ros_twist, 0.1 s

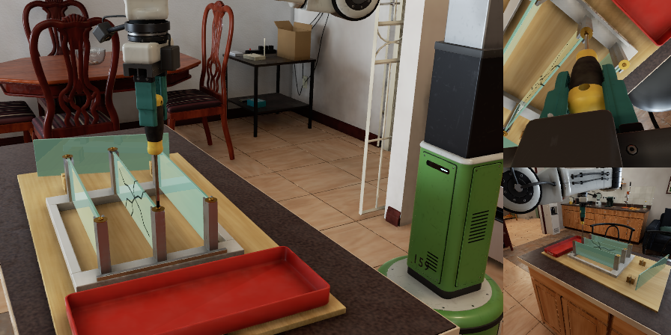R 869 237 304, -1 1 -100, 63 78 0, 31. Base. Camera 1111 1123 551, -40 -85 -35, -90 43 1

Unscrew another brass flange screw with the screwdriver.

twist: {linear: {x: 0.000, y: 0.000, z: 0.000}, angular: {x: -0.01, y: -0.02, z: 2.09}}
gripper: {position: 0.022}
cmd_vel: {linear: {x: 0.000, y: 0.000}, angular: {z: 0.00}}
